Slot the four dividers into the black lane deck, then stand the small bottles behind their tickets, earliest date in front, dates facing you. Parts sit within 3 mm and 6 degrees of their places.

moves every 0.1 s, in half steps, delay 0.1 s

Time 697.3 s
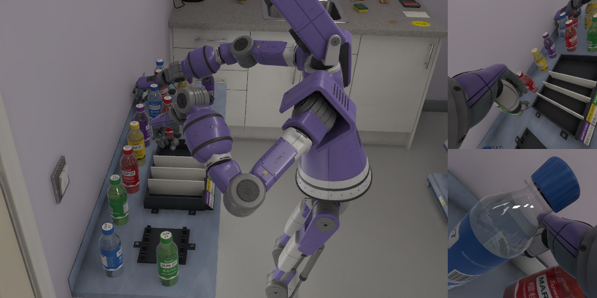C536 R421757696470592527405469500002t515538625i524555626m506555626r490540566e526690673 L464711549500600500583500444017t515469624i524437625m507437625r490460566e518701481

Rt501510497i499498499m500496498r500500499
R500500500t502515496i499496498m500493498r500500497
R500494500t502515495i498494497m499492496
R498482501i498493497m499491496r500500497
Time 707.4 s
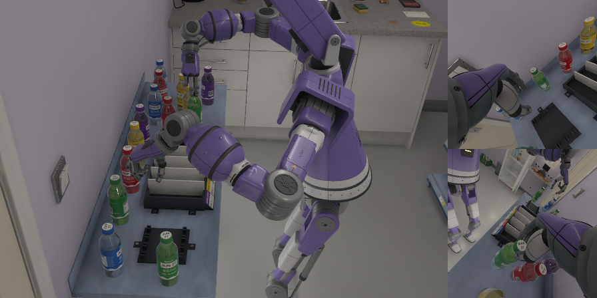C536 R479717650500600499498499400024t515528624i524567626m506567625r490541559e546668694 L455711510500600500597500476039t515480624i524427625m507426625r490460566e537687464

R503424448500560500500m500490496r500501498e534456512
R504436431500564500500e528450503
R506458415500566500500e515448494
R506470405498566501500r500501499e501438481
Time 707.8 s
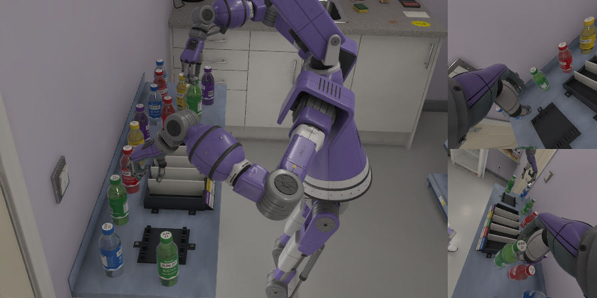C536 R480702639500600500455500411023t515528624i524567625m506567625r490542557e553658697 L455711510500600500597500476039t515480624i524427625m507426625r490460566e537687464

R506484399498564501500e488422464
R507488401498562501500e479408444
R509492400498562501500
R507496403500560500500
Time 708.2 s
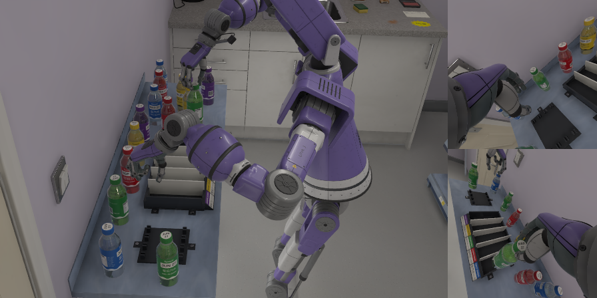C536 R481697618499600500419499442023t515528624i524567625m506567625r490543556e551641689 L455711510500600500597500476039t515480624i524427625m507426625r490460566e537686464

R505500403500562500500
R505506403498566501500
R505518412499568502500
R504534429501568502500e454472367
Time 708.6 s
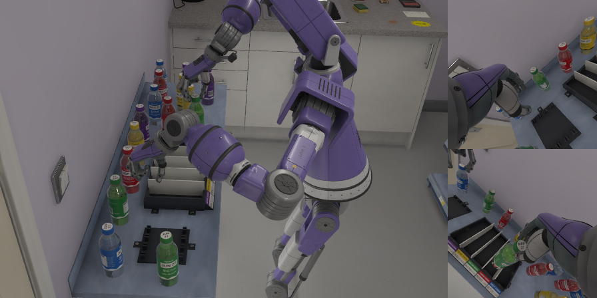C536 R483698598499600500401499484023t515528624i524567625m506567625r490543556e541626666 L455711510500600500597500476039t515480624i524427625m507426625r490460566e537686464

R504554451500566500500e457494379
R502574470500566500500e451522395
R501584487498560501500e443554426
R499582496499552502500e441574458
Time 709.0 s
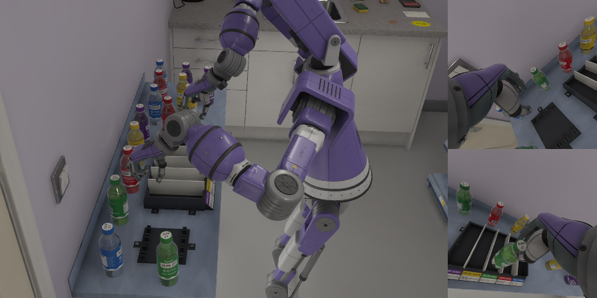C536 R484710586499600501406499534023t515528624i524567625m506567625r490543556e530625640 L455711510500600500597500476039t515480624i524427625m507426625r490460566e537686464

R500566500501540502500e451574478
R502552499500526500500e462566489
R502532499500514500500e477548498
R501520502500506500500e486532504
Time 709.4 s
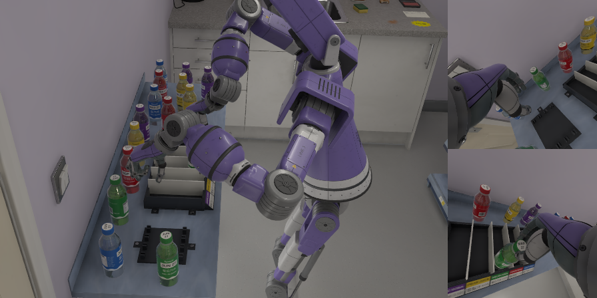C536 R484725585499600501421499561023t515528624i524567625m506567625r490543556e519640634 L455711510500600500597500476039t515480624i524427625m507426625r490460566e537686464

R501510502500502500500e491522506
R500504500t503521493m500491497e492518508
R500504500t501510498i499495499m500495499e494516508
Rt500499500i500501500m499500500e494516508
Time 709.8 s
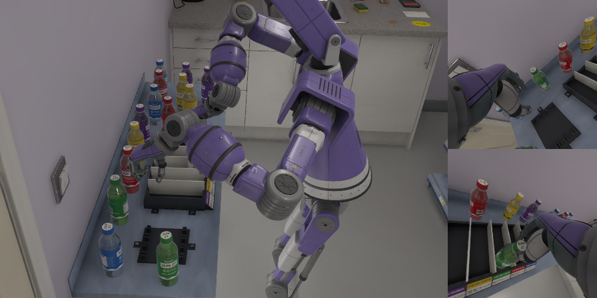C536 R484728586499600501422498563023t515528624i524567625m506567625r490543556e517646635 L455711510500600500597500476039t515480624i524427625m507426625r490460566e537686464

Rm500501500
Rt500499500i500502500m500502500
Rt500499500i500502500m500502500
Rt500497500i500503500m500503500
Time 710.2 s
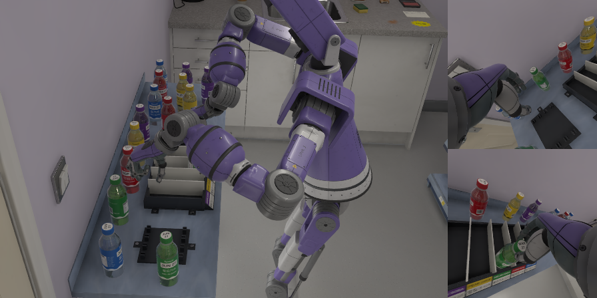C536 R484729586499600501422498563028t514526625i524569625m506569625r490543556e516648636 L455711510500600500597500476039t515480624i524427625m507426625r490460566e537686464

Rt501493500i500505500m500507500r500498504
Rm500505500r500499505
Rt501496500m500502500r500500506
Rt500499500r500499506
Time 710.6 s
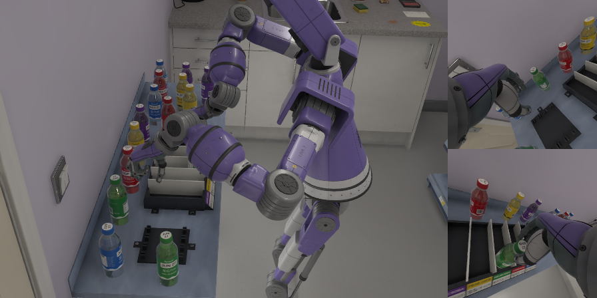C536 R484729586499600501422498563039t515520625i524573625m506575626r490541560e516648636 L455711510500600500597500476039t515480624i524427625m507426625r490460566e537686464

Rr500499505
R500496500e499504504
R500488500e498508509
R500478508500492500500r500500501e501506529
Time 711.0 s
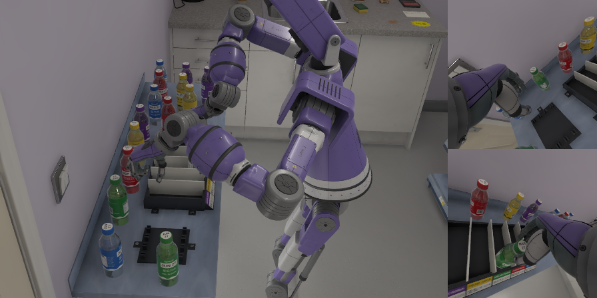C536 R484728586499600501422498563039t515519625i524574625m506574625r490541565e516649636 L455711510500600500597500476039t515480624i524427625m507426625r490460566e537686464

R499468521500480500500e509494549
R494466547500466500500
R491470575500452500500
R489482598500440500500
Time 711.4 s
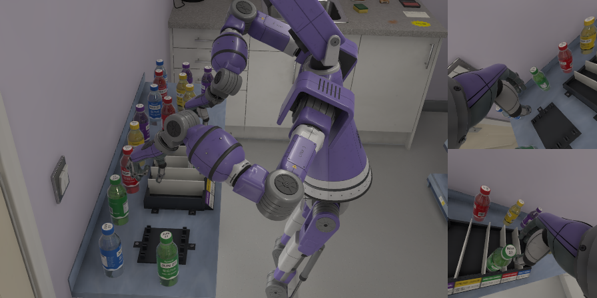C536 R483722591499600501414498551039t515519625i524574625m506573625r490541566e518647647 L455711510500600500597500476039t515480624i524427625m507426625r490460566e537686464

R489492615499434498500e584506658
R488498625499432498500e606516656
R488500625500432500500e614526631
R488502619500436500500e609530605
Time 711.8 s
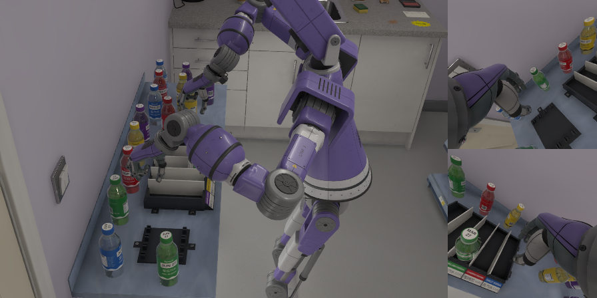C536 R480720618499600500400499499039t515519625i524574625m506573625r490541566e535648679 L455711510500600500597500476039t515480624i524427625m507426625r490460566e537686464

R490500602500444500500e587526572
R489500592500448500500e567524548
R488498588500452500500
R488500588501452502500e539544529
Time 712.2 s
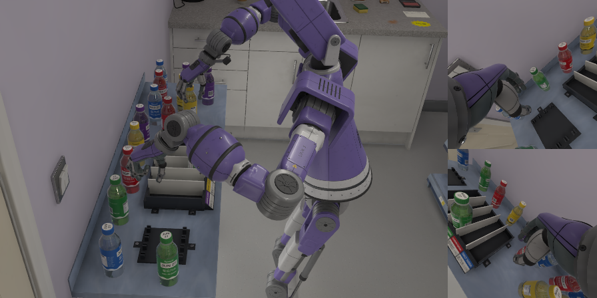C536 R478720637499600500407499462039t515519625i524574625m506573625r490541566e555654696 L455711510500600500597500476039t515480624i524427625m507426625r490460566e537686464

R490502587501452502500e525562524
R488502596502446499500e509570516
R489504604501442498500e488558503
R491504598500442500500e473536493
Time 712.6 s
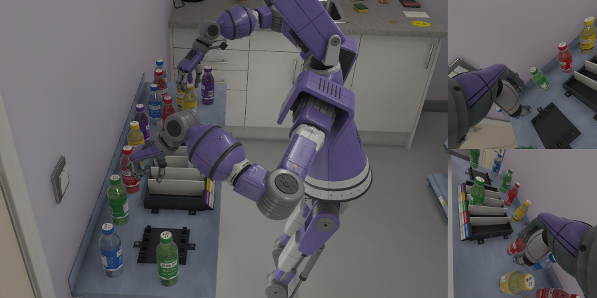C536 R475720657499600499427499431039t515519625i524574625m506573625r490541566e560666702 L455711510500600500597500476039t515480624i524427625m507426625r490460566e537686464

R491508583501446502500e460518484
R494512555500460500500
R496510530502476499500
R497506513502488499500
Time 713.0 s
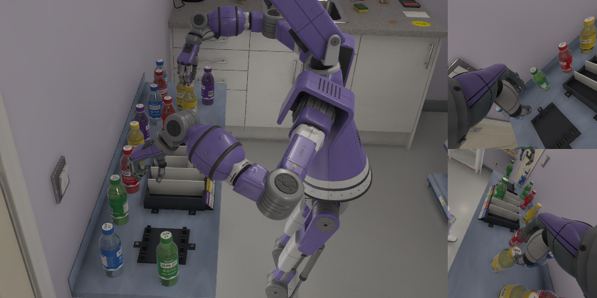C536 R473721676499600498458498409039t515519625i524574625m506573625r490541566e554672699 L455711510500600500597500476039t515480624i524427625m507426625r490460566e537686464

R499504502502496499500
hold
hold
hold
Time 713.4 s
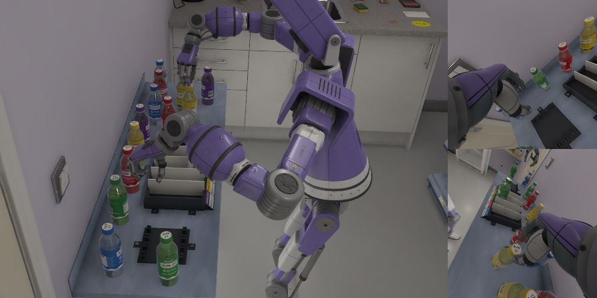C536 R473722677500600499463498407039t515519625i524574625m506573625r490541566e552673698 L455711510500600500597500476039t515480624i524427625m507426625r490460566e537686464

R500508500
R502518499
R502524499
R500526500t500504500i500497500m500497500
R500522500t500506500i500495500m500495500
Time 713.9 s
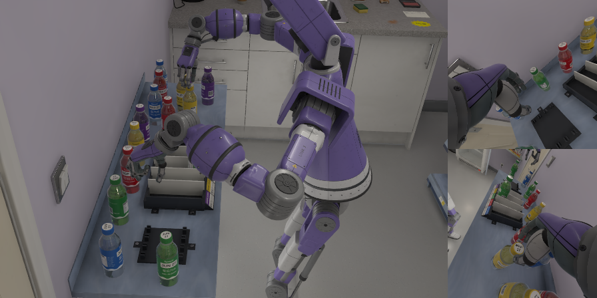C536 R473726677500600499463499407039t515519625i524574625m506573625r490541566e552674698 L455711510500600500597500476039t515480624i524427625m507426625r490460566e537686464

R500514500t500506500i500495500m500495500
R500506500t500506500i500495500m500495500
R500504500t500505500i500495500m500495500
Rt500505500i500495500m500499500
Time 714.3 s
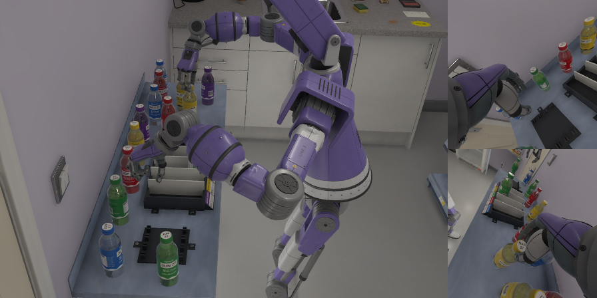C536 R473729677500600499463499407029t515525625i524569625m506569626r490541566e552676698 L455711510500600500597500476039t515480624i524427625m507426625r490460566e537686464

R500502500t500505499i499498500m500498499
Rt501513496i499495498m500494497r500500498
Rt502520493i498491497m500490496r500500497
Rt502522493i499489497m500489496
Rr500500497
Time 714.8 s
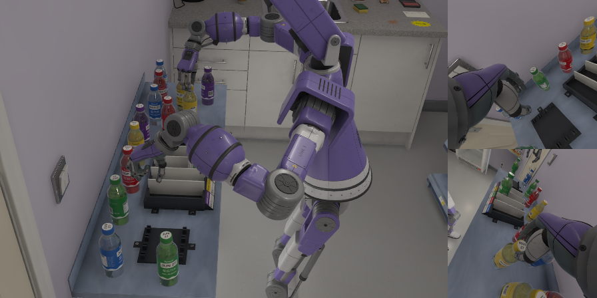C536 R473729677500600499463499407024t515528624i524567625m506567625r490541563e552676698 L455711510500600500597500476039t515480624i524427625m507426625r490460566e537686464

Rr500500497
R500498500
R500494500i498490497r500500497
R500482494500502500500
R500468484500504500500
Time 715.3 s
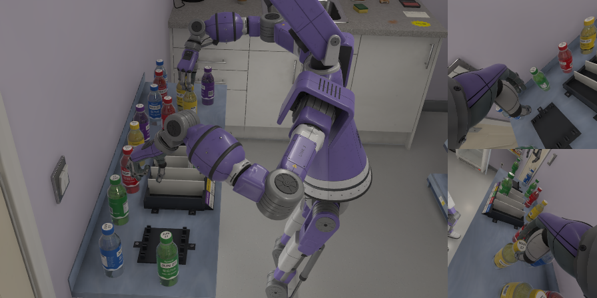C536 R473729677500600499463499407023t515528624i524566625m506567625r490541560e552676698 L455711510500600500597500476039t515480624i524427625m507426625r490460566e537686464

R503452466501510502500r500501497
R505440447500516500500e519468507
R506434428500520500500e518462506
R508434413498524501500r500501499e516462504
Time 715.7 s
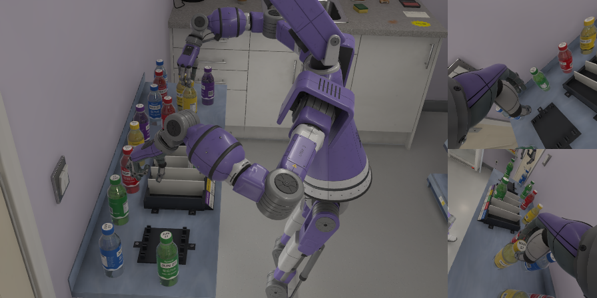C536 R474720670499600499456499410023t515528624i524566625m506567625r490542557e555671700 L455711510500600500597500476039t515480624i524427625m507426625r490460566e537686464

R509434400498528501500
R510432396500530500500
R508428392498530501500
R510432396498530499500e482446478
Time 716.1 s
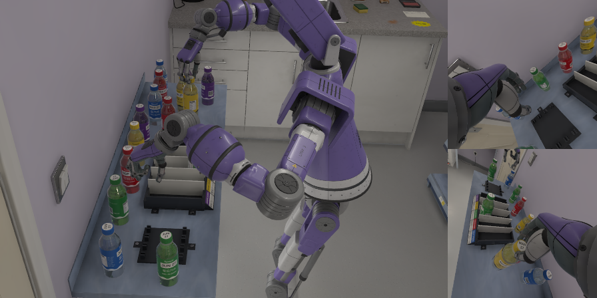C536 R475708652499600500441499419023t515528624i524566625m506567625r490542556e556663699 L455711510500600500597500476039t515480624i524427625m507426625r490460566e537686464

R509432394498532499500e475434467
R510434396500530500500e471432460
R508432392500530500500e466428451 Le499508502
R509436394498530501500e466430441
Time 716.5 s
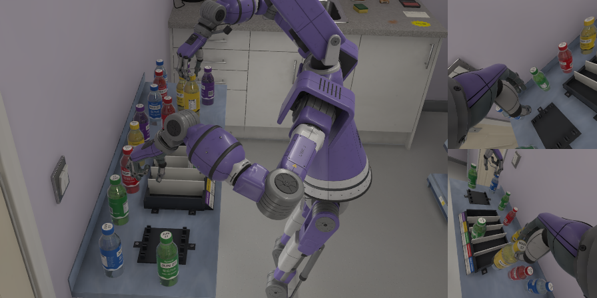C536 R478691626499600500422499437023t515528624i524566625m506567625r490542556e551649693 L455711510500600500597500476039t515480624i524427625m507426625r490460566e537686464

R510440390498532501500e466424426
R510454390498530501500e470424417
R511468385498530501500
R509480386498530501500
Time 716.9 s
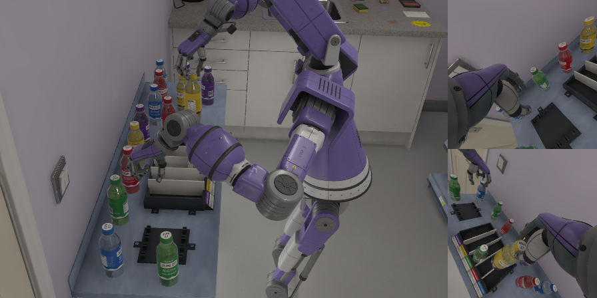C536 R480679602499600500410499456023t515528624i524566625m506567625r490542556e544633677 L455711510500600500597500476039t515480624i524427625m507426625r490460566e537687464

R510496390500530500500
R510514396500532500500e474460387
R507538417498532501500e481472399
R505560441498530501500
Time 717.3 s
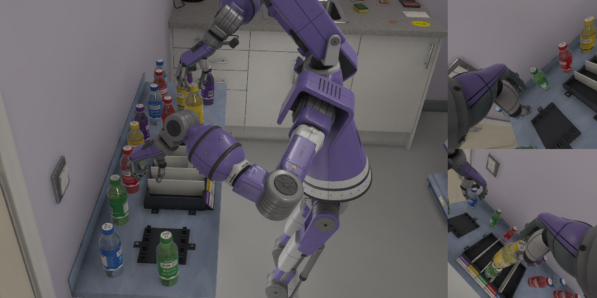C536 R482679578499600500402499478023t515528624i524566625m506567625r490542556e537622653 L455711510500600500597500476039t515480624i524427625m507426625r490460566e537687464

R503586466500530500500
R502606483500530500500
R500614494498530501500e455546456
R500614500500528500500e438580475
